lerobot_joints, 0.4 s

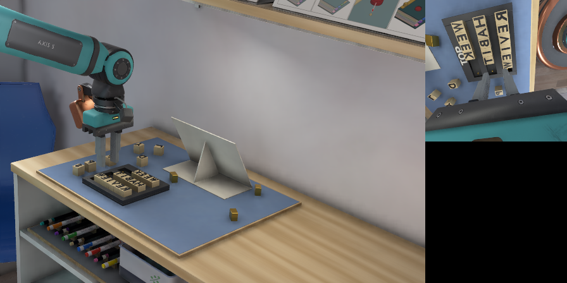R joints 2 -6 118 -1 68 -92, 574 -16 846, 0 -1 -100, -100 -1 0, 29. Camera -393 -1173 1490, 70 61 -36, 68 -73 7
{"j1.pos": 1.6, "j2.pos": -5.6, "j3.pos": 117.7, "j4.pos": -0.5, "j5.pos": 67.9, "j6.pos": -91.8, "grip.pos": 26}

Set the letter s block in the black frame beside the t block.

{"j1.pos": -6.8, "j2.pos": -8.0, "j3.pos": 120.3, "j4.pos": -0.2, "j5.pos": 67.8, "j6.pos": -90.2, "grip.pos": 26}
